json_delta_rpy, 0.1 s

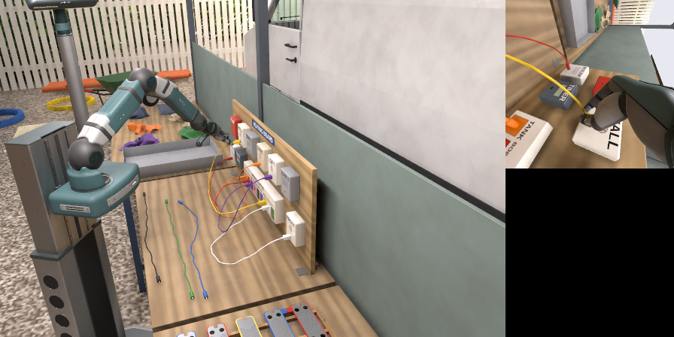R 350 674 284, 70 30 -65, -41 91 -1, 1, tips 15 34 124, 16 57 126, 7 44 74. Base. Camera 939 -1106 964, -24 88 -40, 97 24 -4

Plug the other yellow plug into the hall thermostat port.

{"arm": {"position": {"x": 0.4, "y": 0.4, "z": -0.1}, "grip": 0.00, "thumb": {"thumb_x": 0.1, "thumb_y": 1.1, "thumb_z": 0.0}, "index": {"index_x": -0.2, "index_y": 1.1, "index_z": -0.4}}}
